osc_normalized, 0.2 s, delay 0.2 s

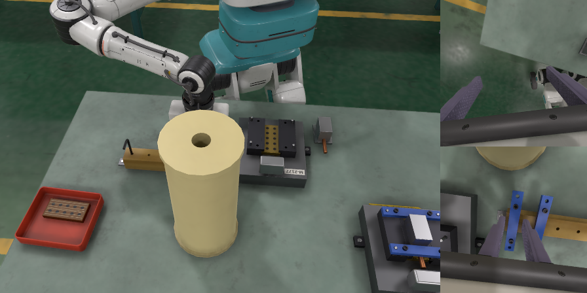R 377 -324 57, 0 0 -100, -43 -90 0, 34. L 398 362 293, 0 0 -100, 0 -100 0, 128. Base. Camera 952 -484 790, -61 22 -76, 34 94 0

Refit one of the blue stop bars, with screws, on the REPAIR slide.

[-0.001, -0.003, 0.002, 0.000, 0.000, 0.000, 0.47, 0.000, 0.000, 0.000, 0.000, 0.000, 0.000, -1.00, 0.000, 0.000, 0.000]
